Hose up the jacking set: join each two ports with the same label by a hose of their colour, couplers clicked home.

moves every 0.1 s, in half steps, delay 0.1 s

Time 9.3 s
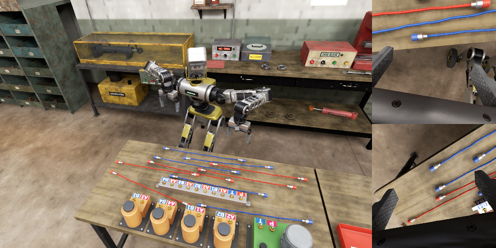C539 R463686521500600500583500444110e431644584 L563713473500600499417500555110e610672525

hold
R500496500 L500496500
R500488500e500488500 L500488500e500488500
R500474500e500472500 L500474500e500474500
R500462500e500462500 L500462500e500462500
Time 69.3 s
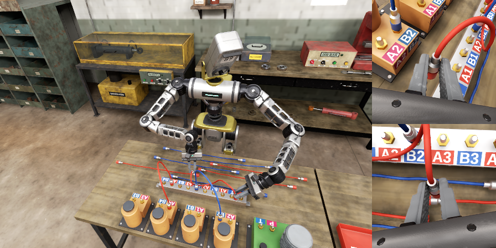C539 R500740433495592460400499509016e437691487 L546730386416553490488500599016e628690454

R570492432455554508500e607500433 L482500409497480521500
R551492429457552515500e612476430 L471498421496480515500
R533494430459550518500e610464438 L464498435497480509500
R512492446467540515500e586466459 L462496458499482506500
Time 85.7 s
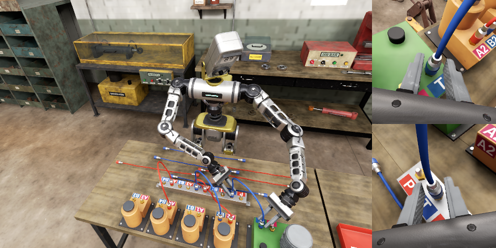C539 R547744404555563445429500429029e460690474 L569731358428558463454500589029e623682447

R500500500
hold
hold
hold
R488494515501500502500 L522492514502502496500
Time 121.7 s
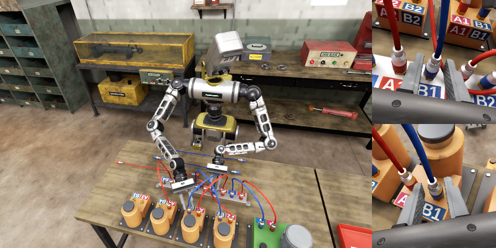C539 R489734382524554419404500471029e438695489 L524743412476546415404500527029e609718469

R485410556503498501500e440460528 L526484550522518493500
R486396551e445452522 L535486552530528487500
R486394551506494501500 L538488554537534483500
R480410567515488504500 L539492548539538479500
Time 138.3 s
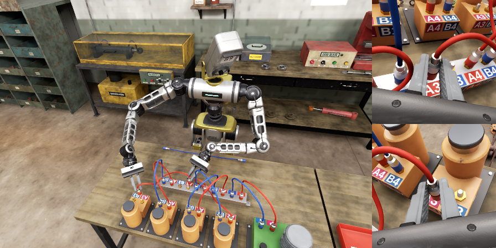C539 R428730399528555422406501466016e413679511 L489738420443541429422499562016e592719466

R509498474498510501500 L491498487497486499500
R504500492 Le491498497
hold
hold
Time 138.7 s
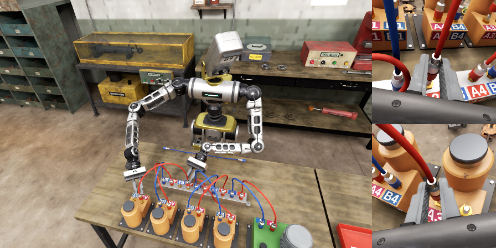C539 R429730395525555420404500471016e414677508 L488737419448540425418500557016e588720466

hold
hold
hold
R501508502497500499500 L500508500
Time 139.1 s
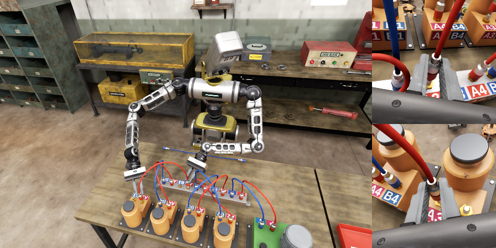C539 R429730395525555420404500471016e414677508 L488737419448540425418500557016e588720466

R499518503494500499500 L498516501502500499500
R498518501 L498518501
R500514500 L498514501
R500514500 L500514500
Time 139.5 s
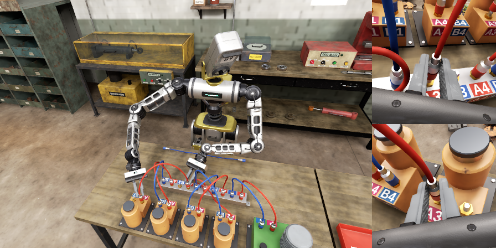C539 R429734396525553419404500471016e415681509 L487741419448541425418500557016e588720467

R500514500 L500514500
R500510500 L500512500
hold
R500500500
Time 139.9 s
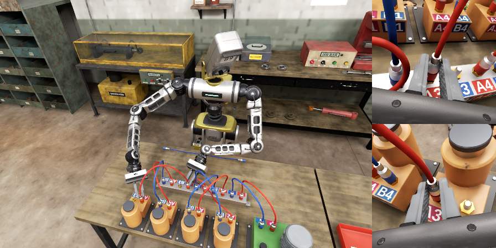C539 R429736396525553419404500471016e416683508 L487743419448541425418500557016e588721467

hold
R500504500 L500502500
R499520503502500499500 L500520500502500499500
R499538503504500499500 L501538502503500498500
R499554506508500502500 L504552502507500496500
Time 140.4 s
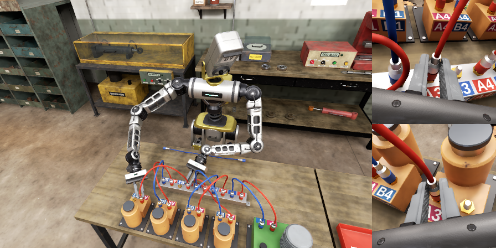C539 R429736396525552418404500471016e417685508 L487744419447539425418500557016e588721468

R499570506514500503500 L504568502513500491500
R499574506 L504572502
R499570506 L504568502
R501546504510498501500 L502544499512502492500e504500492
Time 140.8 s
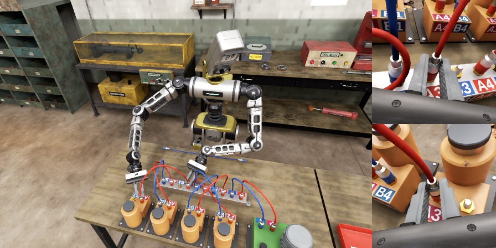C539 R429737396524551417404499472016e418686508 L488744419447537424418500557016e587722469

R501522502507498500500 L501518497508502494500e505496489
R502514499507498500500 L499510496e502496492
R500510500 L498508497e498496494
L498506497503500498500e498496494
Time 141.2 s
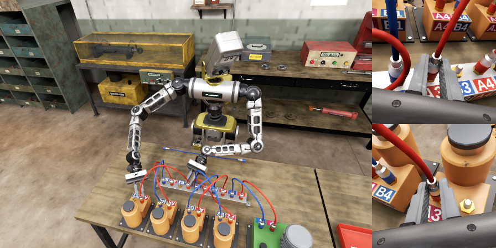C539 R429737396524551418404500472016e416685509 L488744419447539425418500557016e588722468

Le499496496
hold
hold
R500506500503498501513 L499504498502500499513
R500502500 L500502500
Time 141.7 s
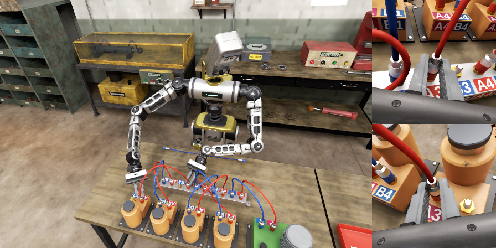C539 R429737396525551418404500471017e416684509 L488744419447540425418500557022e588721468

R500498500 L500500500
hold
hold
hold
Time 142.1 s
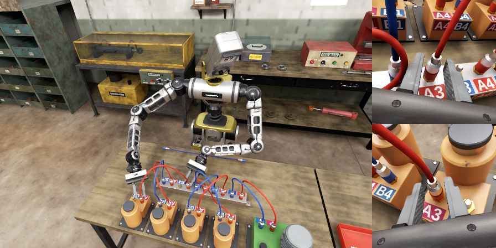C539 R429737396525552419404500471029e416684509 L488744419447540425418499557029e588721468

hold
R500500500
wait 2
R497492521503498501500 L513488520502502499500
R498482547509494503500 L527476544
R503480577519488507500 L541468571
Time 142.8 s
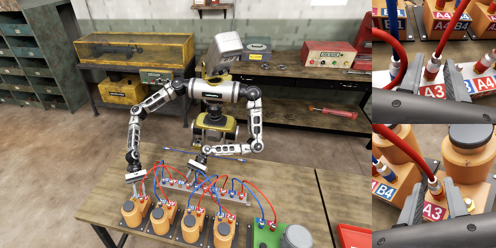C539 R429736397525553419405500470029e415683510 L489743420447541426418499558029e590721468

R511486596528484510500 L548466590502502496500e545508528
R515496605535478513500 L557474596511508491500e553500518
R522502608537476516500 L565484589520516484500e558490507
R525506609539474519500 L575494573530524473500e565472485
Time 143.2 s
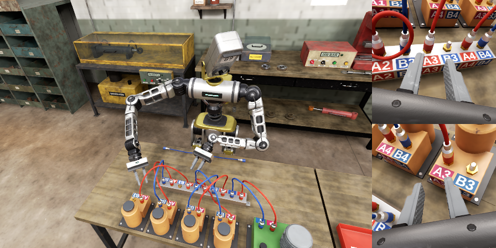C539 R431733420530572437410500457029e407669523 L501736441446548431421500562029e603722473

R525506606539472522500 L586500556537530466500e568454462
R527508605540472524500 L589506544540534459500e562442449
R529512604538472525500 L590508538540536452500
R529512604538472528500 L592506533538538448500
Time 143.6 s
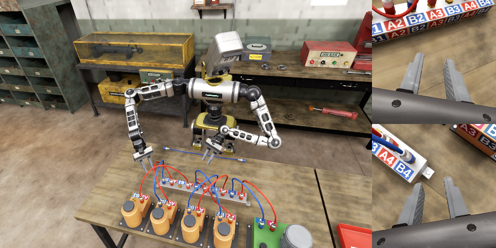C539 R436734440526589462418499442029e406664528 L517736452448573456435500576029e614714467

R529514604536472529500 L591508528534538446500
R529514604533472531500 L590508526530538444500
R529518604531470532500e499496496 L590510526526540442500
R529520604527470533500e502496489 L588514528520540441500e484466462
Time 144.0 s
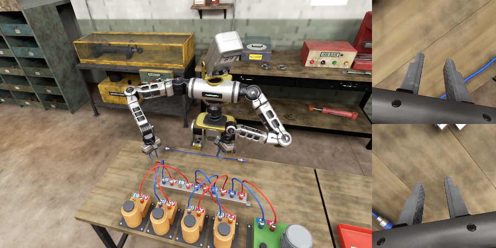C539 R442737465507599493434500425029e405662530 L539738460479597491462500592029e619701456

R527522602524470532500 L588518528516540441500e477456455
R526526603521470532500 L588522528510542440500e470456452
R527530602519468528500 L585526527506544441500e460462455
R526536596514468524500 L579532529501544444500e449472460
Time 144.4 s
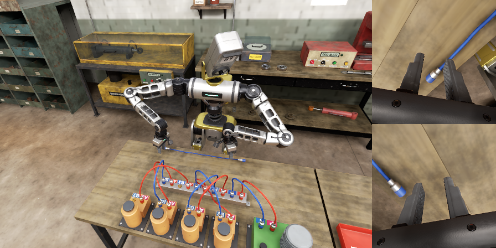C539 R448743488483598508453499412029e406665526 L558743467522597501493500600029e614692447

R521538585509470518500 L572538529497544452500e442480467
R515534565505478511500 L554534524495536465500e446490476
R511526541502484506500 L536526517496524476500e457498486
R506514520501492502500 L517514508498512489500e476498492
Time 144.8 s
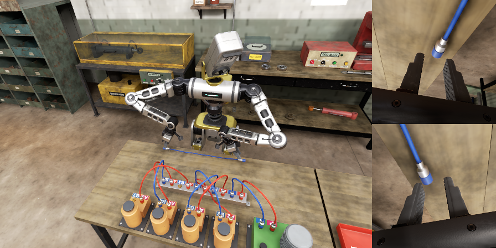C539 R452750504469595509471500404029e407671524 L571750472551585488522500597029e603690441

hold
hold
hold
hold
hold
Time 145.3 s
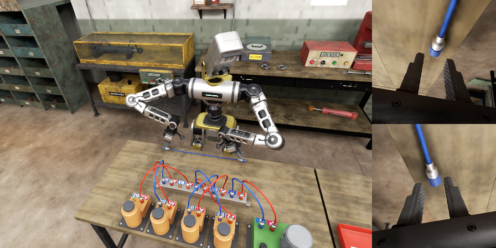C539 R452751506469595509474500404029e407671524 L573751473552584486525500597029e602689441

hold
R499500498 L499502503
hold
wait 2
R499522503507500522500 L501520502499502496500e486502497
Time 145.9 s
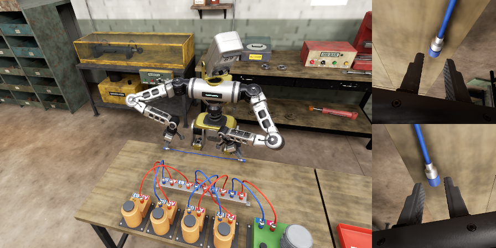C539 R452751506469595509473500404029e407671524 L573751473552584486525500597029e602690441

R498540504512500543500 L502538503498502494500e473504496
R501540502510498537500 L502540499e477504498
R503530501505498518500 L502532499
R501522502502500506500 L501520502500500500500
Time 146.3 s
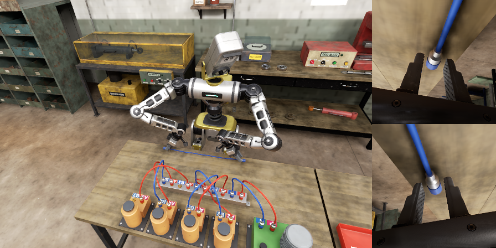C539 R452759506447584514474500403029e416682507 L573759473555582485526500597029e598691441

R500514500499500503471 L499512503500500500471
R500506500500500500500
L500502500
hold
